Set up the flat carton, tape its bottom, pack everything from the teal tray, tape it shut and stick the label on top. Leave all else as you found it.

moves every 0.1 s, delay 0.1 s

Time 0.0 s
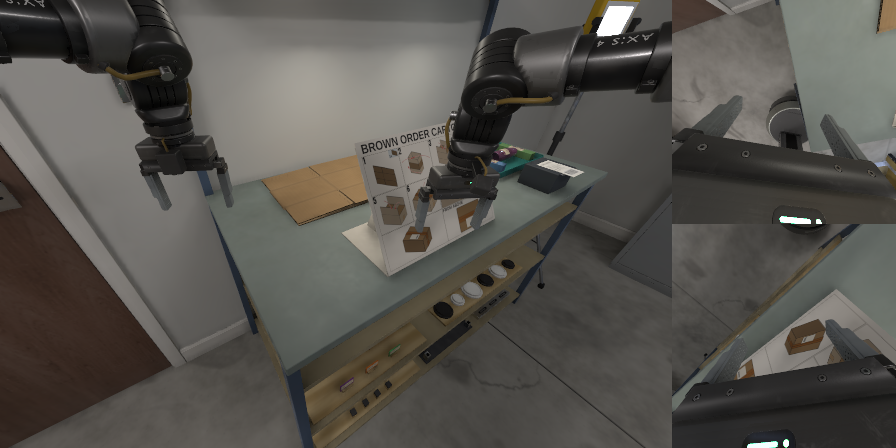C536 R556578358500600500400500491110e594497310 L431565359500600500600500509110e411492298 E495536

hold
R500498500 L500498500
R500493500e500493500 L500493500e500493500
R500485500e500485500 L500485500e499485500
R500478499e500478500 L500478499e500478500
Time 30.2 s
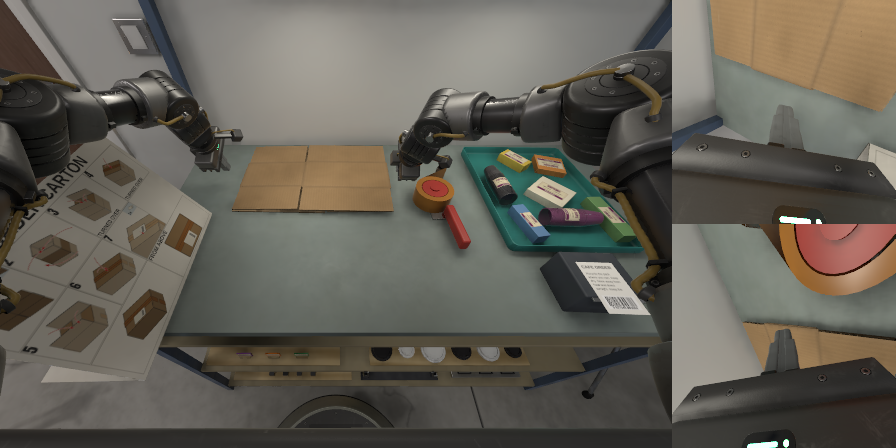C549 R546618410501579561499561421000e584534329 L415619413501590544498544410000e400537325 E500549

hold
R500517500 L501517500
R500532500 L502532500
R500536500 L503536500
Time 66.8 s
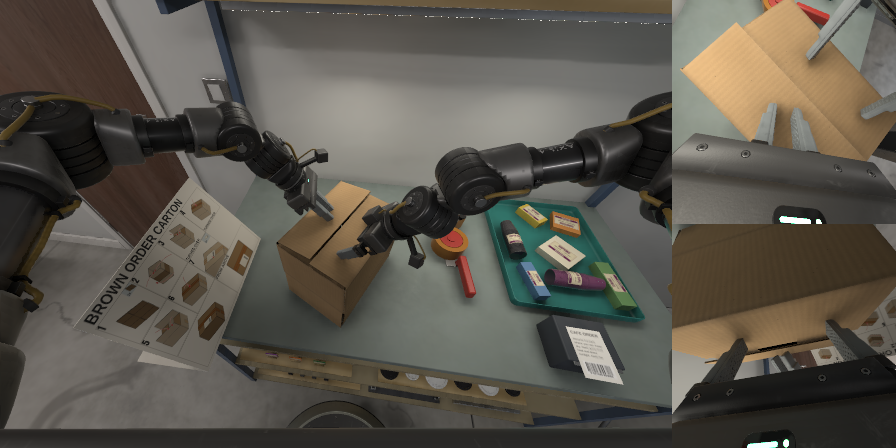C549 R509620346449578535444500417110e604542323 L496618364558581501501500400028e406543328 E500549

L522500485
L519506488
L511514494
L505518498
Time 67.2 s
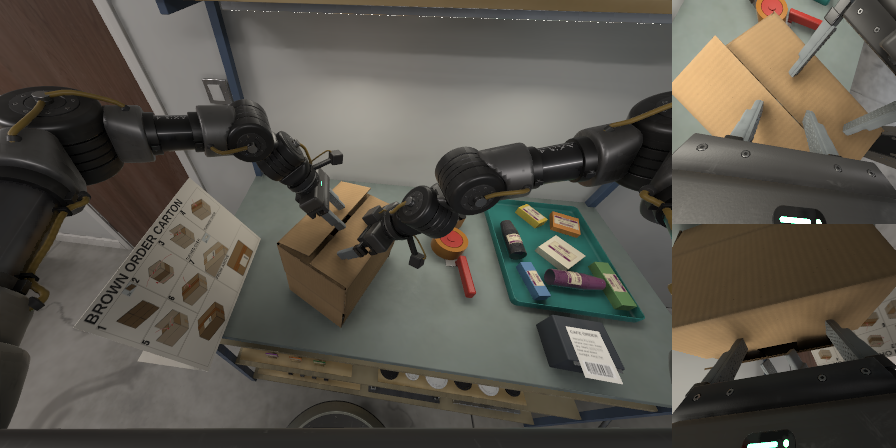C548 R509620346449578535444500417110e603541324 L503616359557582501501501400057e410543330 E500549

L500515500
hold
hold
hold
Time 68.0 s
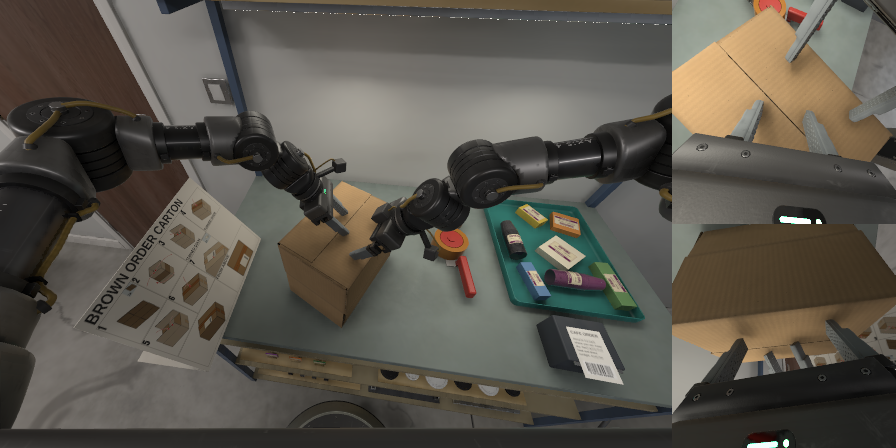C549 R518619347452582530457507410105e610538320 L505620358558581501501501400056e411546330 E500549

R566501508503470485500e527483478
R565502508502470486494e523486480
R565501508502469487500e517487483
R566501509501468488493e512488487
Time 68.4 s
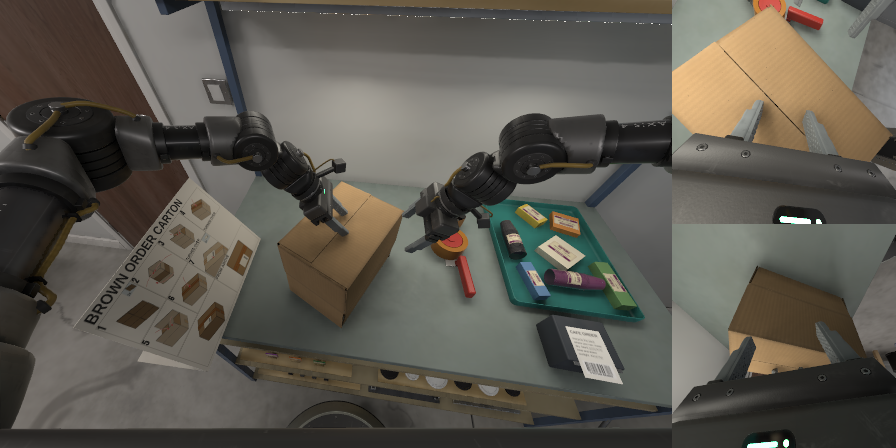C548 R544619350461591515500516401085e621531311 L504620358558582501501501400056e411546330 E500549

R565501509500468489500e510493490
R565502508499469490494e505497495
R564505508498468491500e501503500
R562511508498468493494e496509506
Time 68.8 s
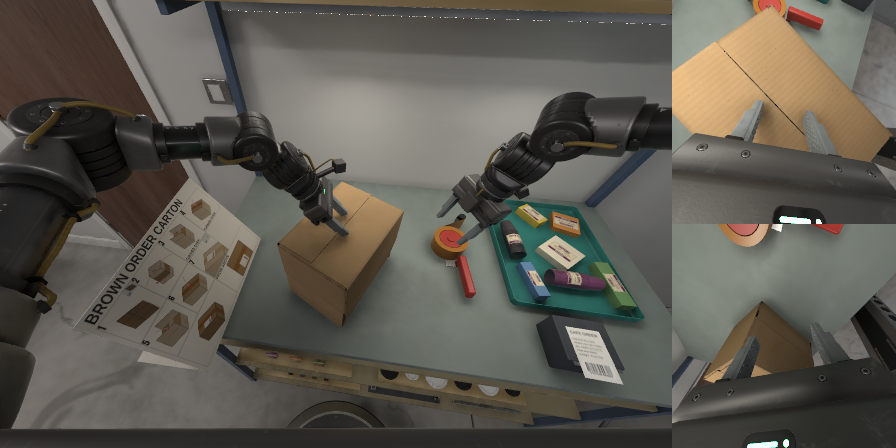C548 R571620353471596500545514412072e626528306 L504620358558582501501501400056e411546330 E500549

R554526506497467494500e489519514
R544540504496467494500e481525521
R529554502495467495500e472536527
R515561501494467497500e465541530
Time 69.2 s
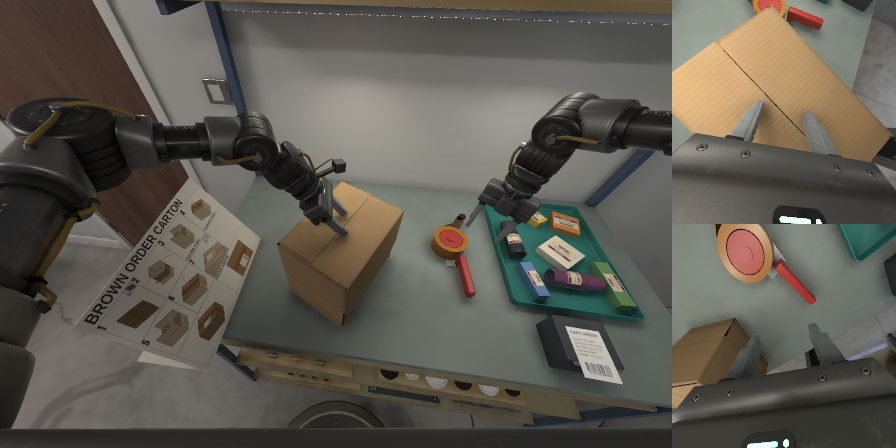C548 R594629355482597485581506442066e622535311 L504620359558582501501501400056e411546330 E500549

R505565499493467498500e457548530
R502560499493469499500e453548526
R500540499496480499500e469534515
R500516500499492499500
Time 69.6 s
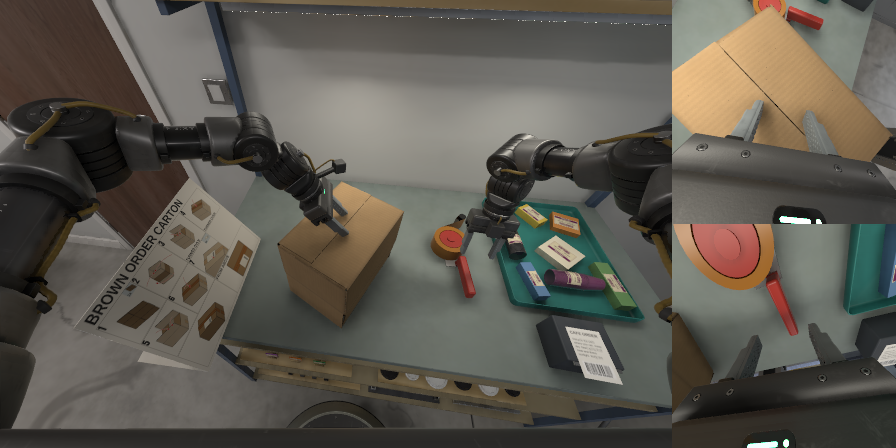C549 R598655355495595469599501487066e603556323 L505621358558582501501500400056e411546330 E500549

hold
hold
hold
hold
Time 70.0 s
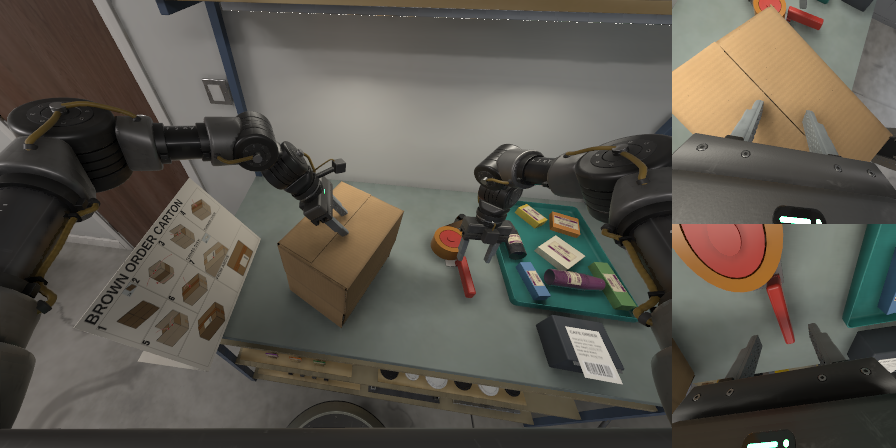C548 R598657355497595469600500490066e603557324 L504621359558582501501500400056e411547330 E500549

R499501501
R499501502
R499501502
hold
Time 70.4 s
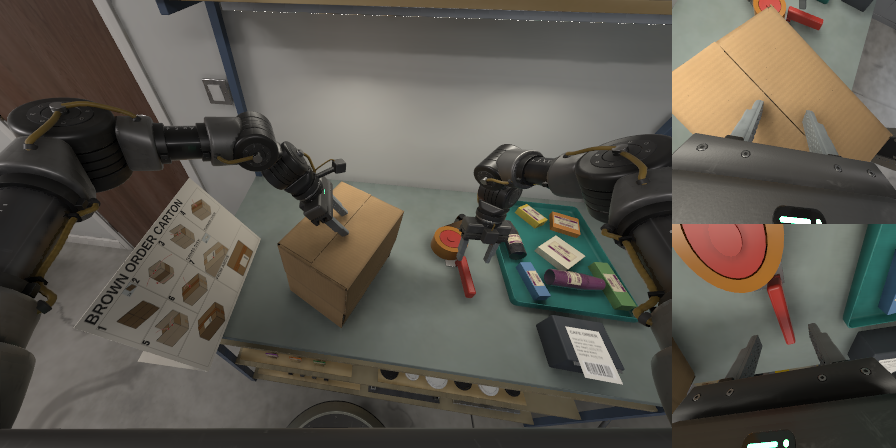C548 R598657355497595469599500490066e603557324 L504621358558582501501500400056e411547330 E500549

hold
R500520498500499500500
R499539495e492533499
R499546495
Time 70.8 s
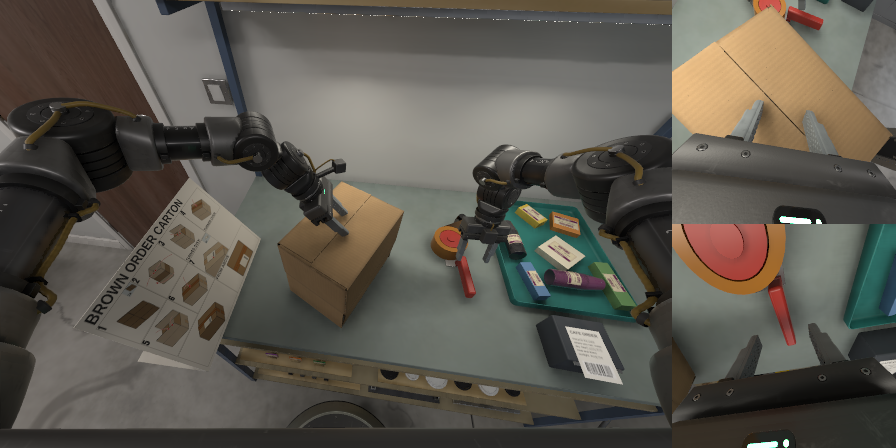C548 R598660355497595470600500490066e602559324 L505621358558582501501501400056e411547330 E500549

R500540499
R500530501e482531499
R500521501
R500510501
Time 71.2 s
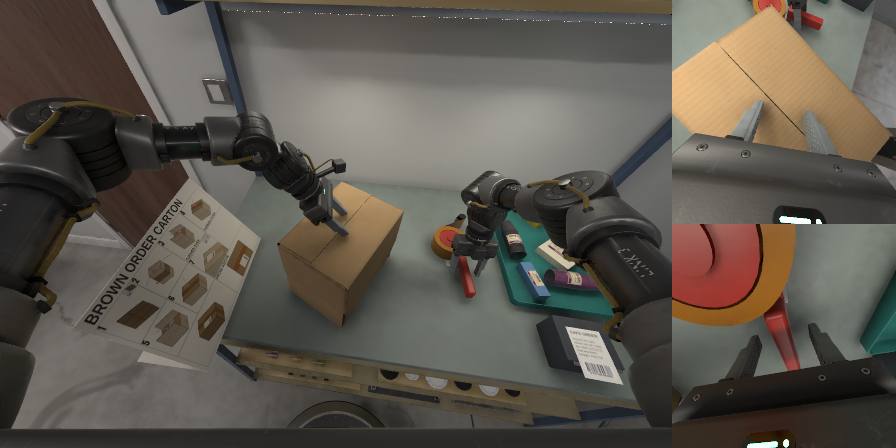C549 R598676354497595469600500491066e595574324 L504620358558582501501500400056e411546330 E500549

R500504500
hold
R500500501500499500460
R500500501500500500460
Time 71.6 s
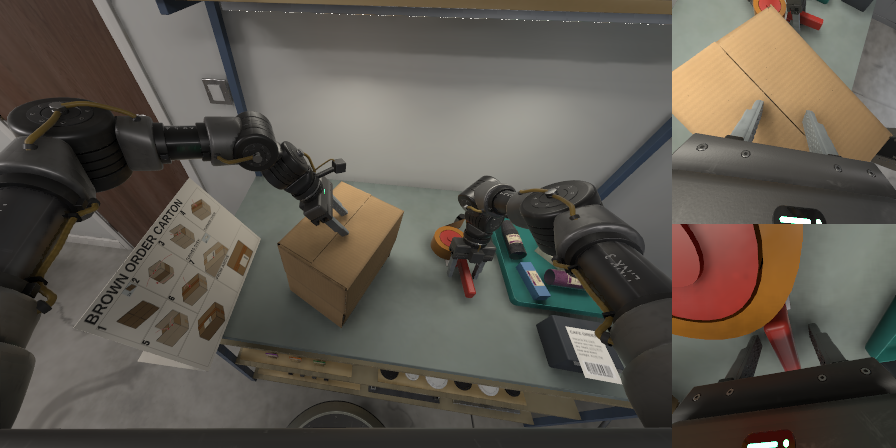C548 R598679354497595469600500491066e593577323 L504620358558582501501500400056e411546330 E500549

R500500501500500500460
R501500500500500500460
R500500500500500500460
R500500501500500500468
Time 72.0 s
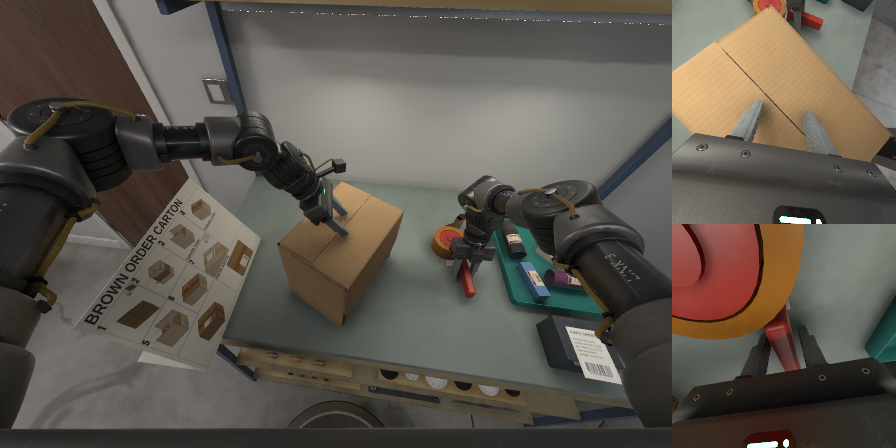C549 R598679354497595469600500491026e593576323 L504620358558582501501500400056e411546330 E500549

hold
hold
R500500500
R500495500
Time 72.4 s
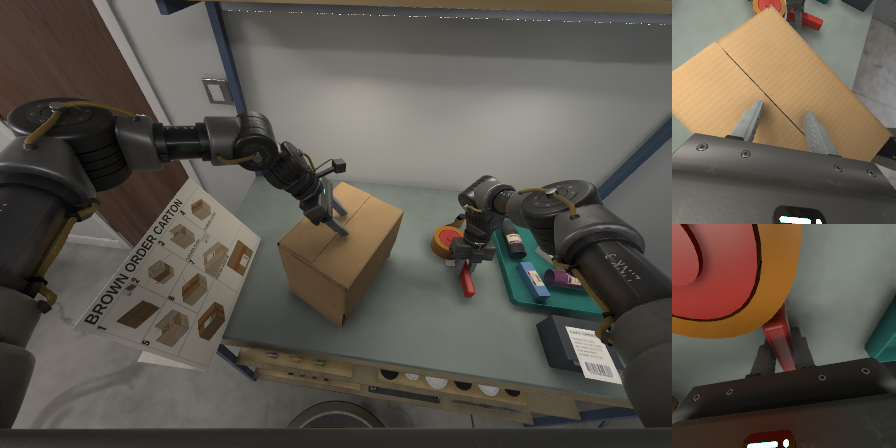C548 R598679354497595469600500491022e593577323 L504620358558582501501500400056e411546330 E500549

R500486500
R500470502
R500458503
R500467502
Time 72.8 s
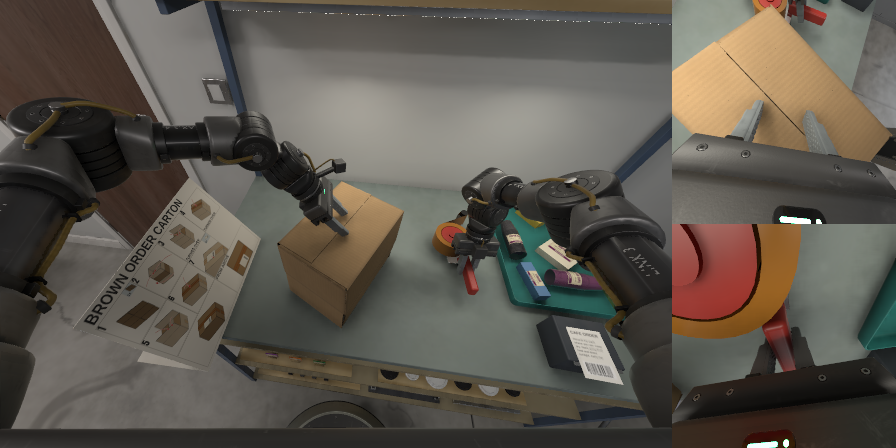C549 R598671353498595469600500491022e597572323 L504620358558582501501500400056e411546330 E500549

hold
R500498501
hold
hold
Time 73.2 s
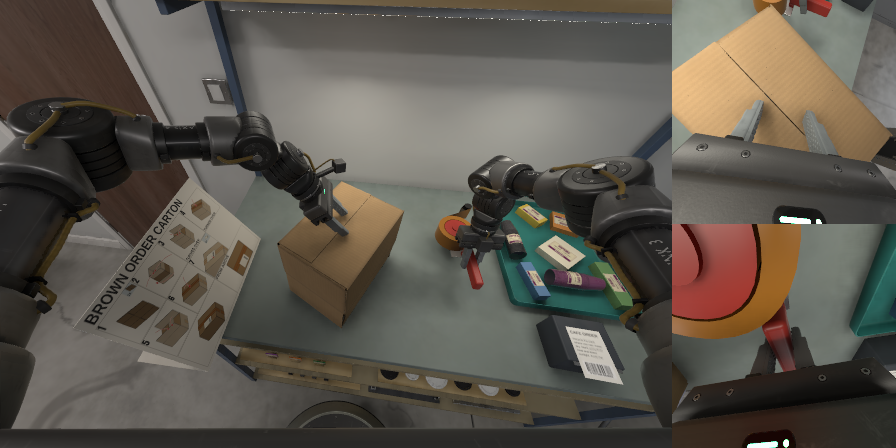C549 R598665353497595468600500491022e601565323 L504620358558582501501500400056e411546330 E500549

hold
R486483510506510508500
R471466519510519515500
R465455525511524520500
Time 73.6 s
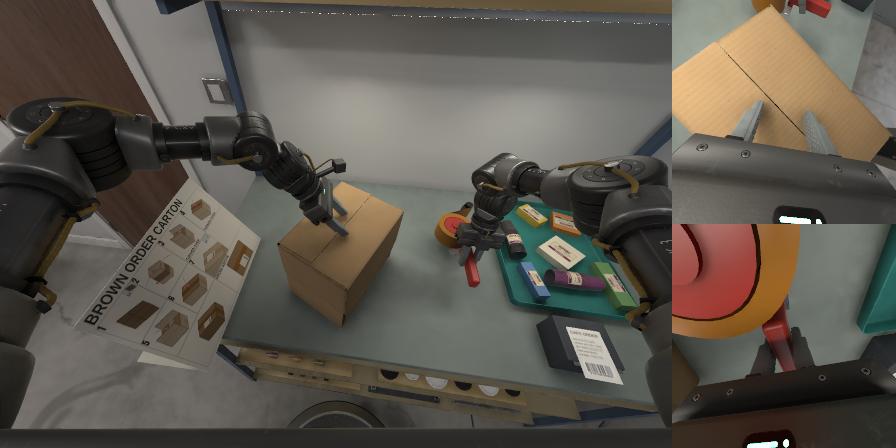C549 R594661355489596473598507483022e603564322 L505620358558581501501500400056e411546329 E500549

R465457523508524521500
R466457523506525522500
R467457523504524522500
R468457522502523523500
